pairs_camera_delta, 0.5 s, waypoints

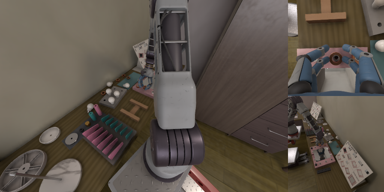R 3 -74 768, -22 88 43, -84 -39 37, 33, tips 18 -24 147, 18 24 147, -18 24 146, -18 -26 147. Base. Camera 571, 0 -70 -72

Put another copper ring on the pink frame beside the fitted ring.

position x=+0 y=+2 z=+5 rotation rx=-0.1 ry=+0.1 rz=-0.1 thumb thumb_x=+0 thumb_y=-1 thumb_z=+0 index index_x=+0 index_y=+0 index_z=+0 middle middle_x=+0 middle_y=-8 middle_z=-2 ring ring_x=+0 ring_y=+8 ring_z=-2 | base forward=+0 left=+0 turn_left=+0.0
